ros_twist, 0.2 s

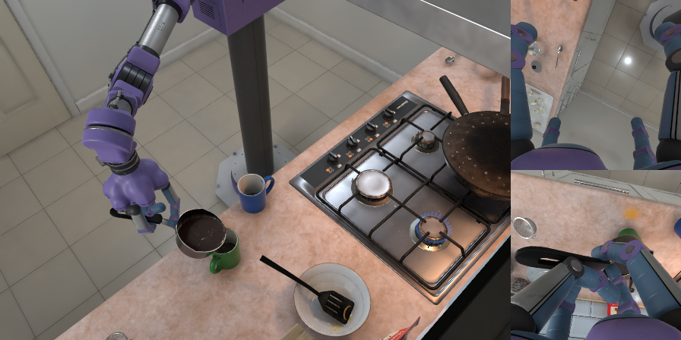R 532 -782 232, 14 -4 -99, 62 78 6, 0, tips 0 29 129, 10 -6 173, 0 38 187, -10 -5 174. L 344 358 420, 28 -10 -95, -44 -90 -3, 195, tips 0 110 179, 110 0 179, 0 -110 179, -110 0 179. Camera 1104 -930 1061, -48 39 -79, 70 71 -8

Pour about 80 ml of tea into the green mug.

right_twist: {linear: {x: 0.000, y: -0.002, z: 0.000}, angular: {x: -0.04, y: 0.00, z: 0.00}}
right_gripper: {position: 0.000}
right_thumb: {thumb_x: 0.000, thumb_y: 0.000, thumb_z: 0.000}
right_index: {index_x: 0.000, index_y: 0.000, index_z: 0.000}
right_middle: {middle_x: 0.000, middle_y: 0.000, middle_z: 0.000}
right_ring: {ring_x: 0.000, ring_y: 0.000, ring_z: 0.000}
left_twist: {linear: {x: 0.000, y: 0.000, z: 0.000}, angular: {x: 0.00, y: 0.00, z: 0.00}}
left_gripper: {position: 0.195}
left_thumb: {thumb_x: 0.000, thumb_y: 0.000, thumb_z: 0.000}
left_index: {index_x: 0.000, index_y: 0.000, index_z: 0.000}
left_middle: {middle_x: 0.000, middle_y: 0.000, middle_z: 0.000}
left_ring: {ring_x: 0.000, ring_y: 0.000, ring_z: 0.000}
